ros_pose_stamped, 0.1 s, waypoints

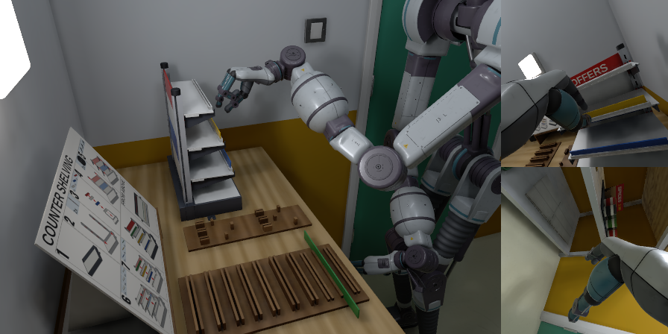R 235 -2 464, -10 -67 -73, 98 -18 3, 119, tips 21 -14 152, 30 130 154, 6 130 154. L 744 -120 1134, 60 11 -80, -74 -32 -60, 3, tips 21 -41 153, 24 -75 155, 9 -54 93. Base. Camera 838 1021 1534, -13 -87 -48, -99 16 -3
right_pose: {position: {x: 0.2347, y: -0.0020, z: 0.4639}, orientation: {x: 0.717, y: 0.593, z: -0.272, w: 0.245}}
right_gripper: {position: 0.1190}
right_thumb: {thumb_x: 0.0213, thumb_y: -0.0136, thumb_z: 0.1519}
right_index: {index_x: 0.0299, index_y: 0.1297, index_z: 0.1536}
right_middle: {middle_x: 0.0058, middle_y: 0.1303, middle_z: 0.1545}
left_pose: {position: {x: 0.7440, y: -0.1205, z: 1.1344}, orientation: {x: -0.781, y: 0.537, z: -0.226, w: 0.226}}
left_gripper: {position: 0.0031}
left_thumb: {thumb_x: 0.0214, thumb_y: -0.0409, thumb_z: 0.1531}
left_index: {index_x: 0.0237, index_y: -0.0750, index_z: 0.1551}
left_middle: {middle_x: 0.0088, middle_y: -0.0540, middle_z: 0.0925}
base: {forward: 0.0000, left: 0.0000, turn_left: 0.000}

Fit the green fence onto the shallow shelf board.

right_pose: {position: {x: 0.2347, y: -0.0020, z: 0.4639}, orientation: {x: 0.717, y: 0.594, z: -0.271, w: 0.244}}
right_thumb: {thumb_x: 0.0212, thumb_y: -0.0135, thumb_z: 0.1519}
right_index: {index_x: 0.0300, index_y: 0.1295, index_z: 0.1536}
right_middle: {middle_x: 0.0057, middle_y: 0.1302, middle_z: 0.1545}
left_pose: {position: {x: 0.7544, y: -0.1194, z: 1.1567}, orientation: {x: -0.781, y: 0.537, z: -0.226, w: 0.226}}
left_gripper: {position: 0.0029}
left_thumb: {thumb_x: 0.0213, thumb_y: -0.0409, thumb_z: 0.1530}
left_index: {index_x: 0.0236, index_y: -0.0753, index_z: 0.1551}
left_middle: {middle_x: 0.0088, middle_y: -0.0538, middle_z: 0.0923}
base: {forward: 0.0004, left: 0.0001, turn_left: 0.000}
